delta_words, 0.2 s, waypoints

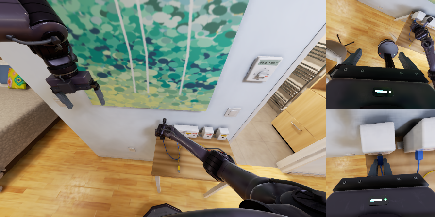R 2 771 492, 4 91 41, 100 0 -8, 15. L -301 280 323, 0 100 0, 99 0 17, 110. Base. Camera 820, 0 69 72, 100 0 0

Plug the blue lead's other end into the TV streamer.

R away 5 tipaway 0 close 15 L right 0 tipaway 0 B500500500
